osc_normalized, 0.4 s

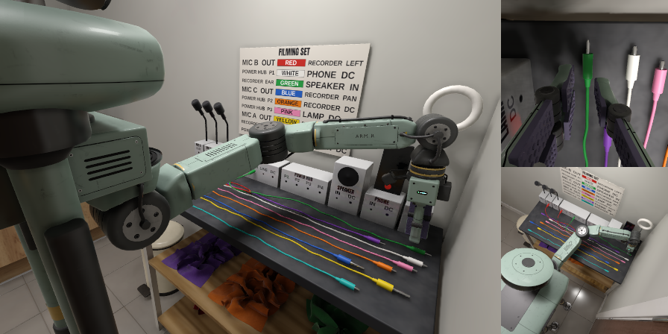R 694 -425 900, 0 -11 -99, -100 -1 0, 19. Base. Camera 59 -414 1252, 73 58 -37, 63 -78 3

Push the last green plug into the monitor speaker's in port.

[-0.017, -0.026, -0.152, 0.000, 0.000, 0.000, 0.69, 0.000, 0.000, 0.000]
